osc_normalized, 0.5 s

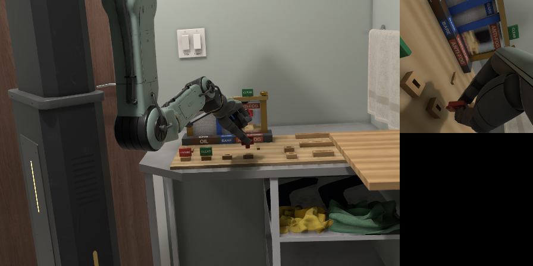R 533 208 81, 51 -29 -81, 67 73 16, 0, tips 18 39 149, 23 60 150, 8 52 78, -13 50 70. Base. Camera -390 -937 444, 53 82 -23, 83 -56 -7

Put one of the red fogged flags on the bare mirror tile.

[0.137, 0.343, 0.519, 0.002, -0.002, -0.012, 1.00, 0.005, 0.007, -0.001, 0.000, 0.000, 0.000, 0.000, 0.008, -0.005, 0.000, 0.014, -0.008, 0.000, 0.000, 0.000]
